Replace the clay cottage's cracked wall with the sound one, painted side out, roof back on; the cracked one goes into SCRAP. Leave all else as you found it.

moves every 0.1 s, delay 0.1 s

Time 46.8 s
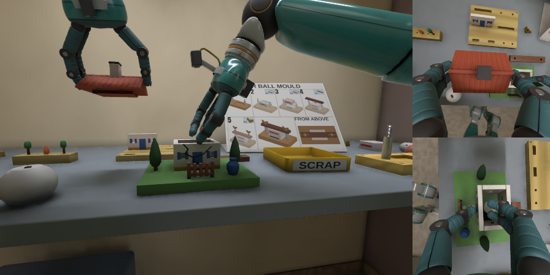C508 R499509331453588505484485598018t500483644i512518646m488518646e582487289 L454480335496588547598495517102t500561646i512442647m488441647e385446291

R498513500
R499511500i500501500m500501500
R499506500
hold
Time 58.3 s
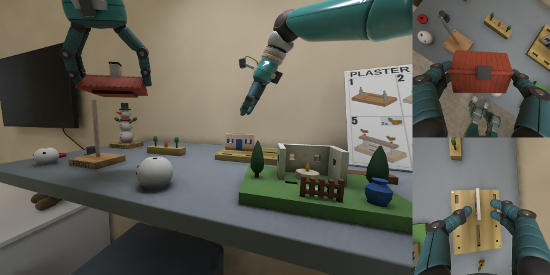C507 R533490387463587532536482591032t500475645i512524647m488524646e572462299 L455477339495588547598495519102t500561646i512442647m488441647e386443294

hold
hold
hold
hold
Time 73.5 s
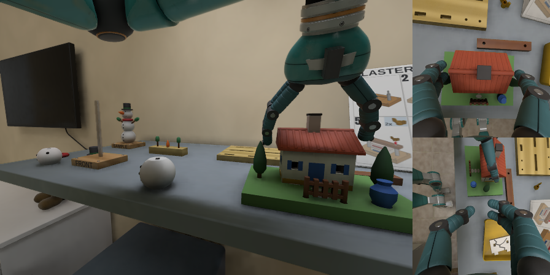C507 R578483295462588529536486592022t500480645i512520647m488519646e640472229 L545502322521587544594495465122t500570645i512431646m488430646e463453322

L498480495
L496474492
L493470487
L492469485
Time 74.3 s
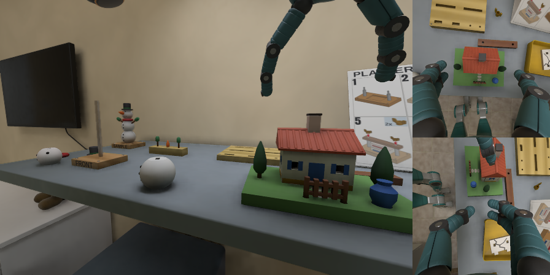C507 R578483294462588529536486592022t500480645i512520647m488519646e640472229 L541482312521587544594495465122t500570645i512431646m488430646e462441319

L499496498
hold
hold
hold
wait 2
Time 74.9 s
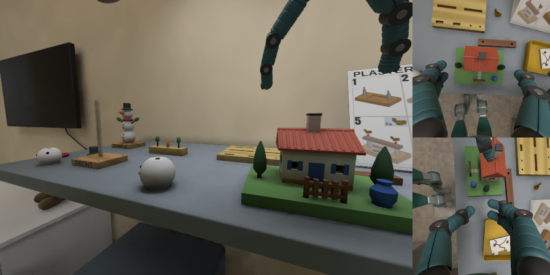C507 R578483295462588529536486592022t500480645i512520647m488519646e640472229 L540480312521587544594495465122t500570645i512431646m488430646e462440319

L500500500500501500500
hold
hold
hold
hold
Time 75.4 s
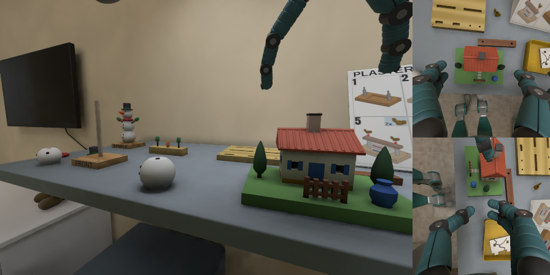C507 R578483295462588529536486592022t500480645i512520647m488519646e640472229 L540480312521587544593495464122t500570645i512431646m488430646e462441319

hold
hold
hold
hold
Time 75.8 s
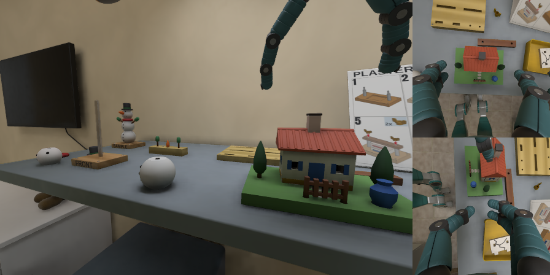C507 R578483295462588529536486592022t500480645i512520647m488519646e640472229 L540480312521587544593495464122t500570645i512431646m488430646e462441319

hold
hold
hold
hold
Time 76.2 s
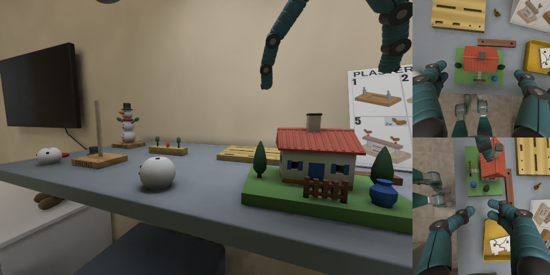C507 R578483295462588529536486592022t500480645i512520647m488519646e640472229 L540480312521587544593495464122t500570645i512431646m488430646e462441319

done
